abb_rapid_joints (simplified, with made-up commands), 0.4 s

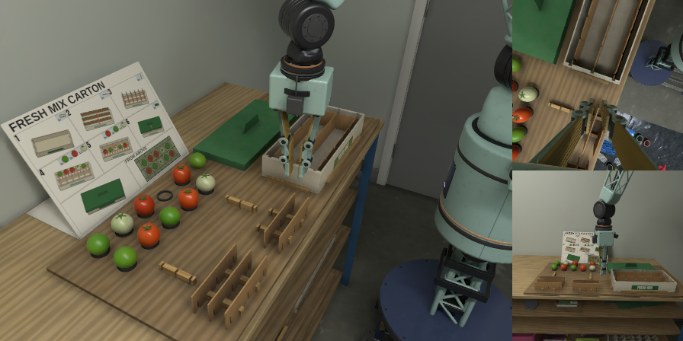R joints -45 29 123 -2 29 125, 470 423 131, 0 -2 -100, -98 -19 0, 18. Torso joints 147. Base. Camera 161 1184 695, 39 -72 -58, -88 -48 1
MoveAbsJ [-44.5,28.8,123.0,-2.2,28.9,125.3], v10, fine, tool0;
g_MoveTo 18.1;
Set_torso [146.8];
Set_base [0.0,0.0,0.0];

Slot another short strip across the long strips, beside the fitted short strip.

MoveAbsJ [-48.6,31.4,118.4,0.6,30.4,138.3], v200, fine, tool0;
